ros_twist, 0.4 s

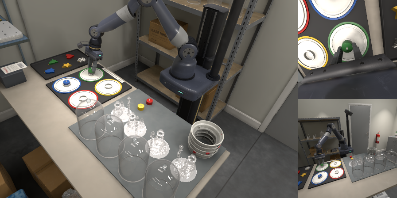R 464 -383 59, 25 0 -97, 0 -100 1, 33. Base. Camera 1031 569 763, -58 -49 -65, -69 72 8

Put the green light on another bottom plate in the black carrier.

twist: {linear: {x: 0.000, y: -0.001, z: -0.019}, angular: {x: 0.01, y: -0.02, z: 0.00}}
gripper: {position: 0.000}
cmd_vel: {linear: {x: 0.000, y: 0.000}, angular: {z: 0.000}}
